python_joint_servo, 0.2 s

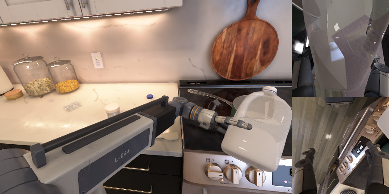R joints -14 102 227 0 -102 -76, 663 -13 161, 0 0 -100, 0 100 0, 126, tips 0 -75 146, 12 74 147, -12 74 147. L joints 33 75 120 87 -95 40, 602 234 117, 46 -89 -4, -49 -29 82, 122, tips 0 77 143, 12 -63 149, -12 -63 149. Torso joints 678. Camera 213 7 483, 25 82 -51, 94 -34 -8
right.servo_j([-0.250, 1.786, 0.227, 0.000, -1.787, -1.321])
right.gripper.move(0.126)
right.move_thumb(0.000, -0.075, 0.146)
right.move_index(0.012, 0.074, 0.147)
right.move_middle(-0.012, 0.074, 0.147)
left.servo_j([0.568, 1.306, 0.120, 1.512, -1.650, 0.697])
left.gripper.move(0.122)
left.move_thumb(0.000, 0.077, 0.143)
left.move_index(0.012, -0.063, 0.149)
left.move_middle(-0.012, -0.063, 0.149)
torso.move(0.678)

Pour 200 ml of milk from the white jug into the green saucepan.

left.servo_j([0.567, 1.305, 0.120, 1.521, -1.651, 0.694])
left.gripper.move(0.107)
left.move_thumb(0.000, 0.052, 0.150)
left.move_index(0.012, -0.041, 0.152)
left.move_middle(-0.012, -0.027, 0.150)
